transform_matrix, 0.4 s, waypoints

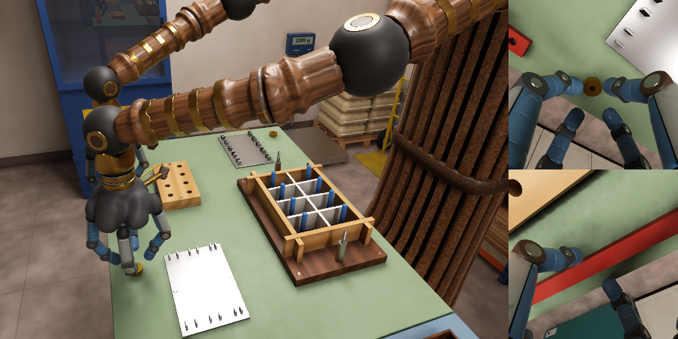R 849 -172 880, 0 1 -100, 97 22 0, 42, tips 0 -31 179, 146 0 157, 0 31 179, -145 0 158. L 843 125 906, -1 0 -100, -99 13 1, 41, tips 0 30 179, 31 0 179, 0 -31 179, -31 0 179. Base. Camera 829 722 1475, -32 -78 -53, -94 35 5
right matrix: -0.224 0.975 -0.004 0.849 0.975 0.224 0.006 -0.172 0.007 -0.003 -1.000 0.880; gripper: 0.042; thumb: 0.000 -0.031 0.179; index: 0.146 0.000 0.157; middle: 0.000 0.031 0.179; ring: -0.145 0.000 0.158
left matrix: -0.127 -0.992 -0.008 0.843 -0.992 0.127 0.003 0.125 -0.002 0.009 -1.000 0.906; gripper: 0.041; thumb: 0.000 0.030 0.179; index: 0.031 0.000 0.179; middle: 0.000 -0.031 0.179; ring: -0.031 0.000 0.179
base: 0.000 0.000 0.000

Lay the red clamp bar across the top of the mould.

right matrix: -0.223 0.975 -0.003 0.849 0.975 0.223 -0.003 -0.171 -0.002 -0.004 -1.000 0.864; thumb: 0.000 -0.030 0.179; middle: 0.000 0.030 0.179
left matrix: -0.127 -0.992 -0.008 0.842 -0.992 0.127 0.002 0.126 0.000 0.008 -1.000 0.906; ring: -0.030 0.000 0.179
